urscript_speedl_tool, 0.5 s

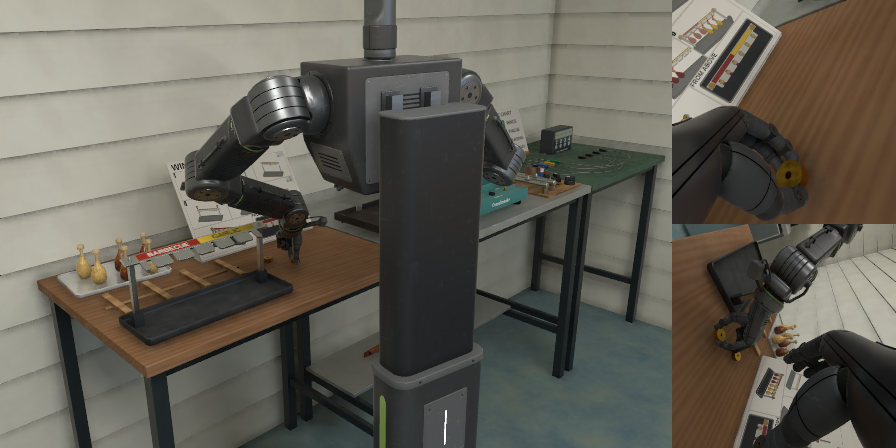R 36 473 1734, -47 82 33, -76 -19 -61, 81, tips 13 -10 103, 18 89 104, 3 90 105, -11 90 102, -24 88 86. L -125 647 1633, 0 100 0, 21 0 -98, 20, tips 13 -21 104, 20 -53 105, 4 -54 105, -8 -34 52, -17 -33 48. Base. Camera 1534, -1 32 95, 100 2 0

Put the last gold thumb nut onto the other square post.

speedl(in_tool([0.000, 0.000, 0.000, 0.00, 0.00, 0.00]), a=5) # right
rq_move(0) # right
set_thumb([0.000, 0.000, 0.000]) # right
set_index([0.000, 0.000, 0.000]) # right
set_middle([0.000, 0.000, 0.000]) # right
set_ring([0.000, 0.000, 0.000]) # right
set_little([0.000, 0.000, 0.000]) # right
speedl(in_tool([0.000, 0.000, -0.039, 0.00, 0.00, 0.00]), a=5) # left
rq_move(240) # left
set_thumb([0.000, 0.000, 0.000]) # left
set_index([0.001, 0.000, -0.002]) # left
set_middle([0.000, 0.000, 0.000]) # left
set_ring([0.000, 0.000, -0.006]) # left
set_little([-0.001, -0.002, -0.006]) # left
set_base([0.000, 0.000, 0.000])
